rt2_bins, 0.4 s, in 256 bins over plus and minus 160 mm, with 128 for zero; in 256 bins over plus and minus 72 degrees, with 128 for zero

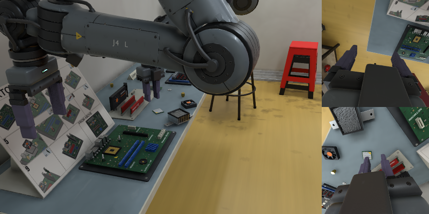R 167 -314 84, 0 -1 -100, 62 78 0, 30. L 212 242 265, 0 0 -100, 0 -100 0, 94. Base. Camera -187 721 550, 27 -86 -42, -96 -27 -5

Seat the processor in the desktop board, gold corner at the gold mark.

0 123 100 100 129 128 114 129 128 128 128 128 128 128 0 128 128 128
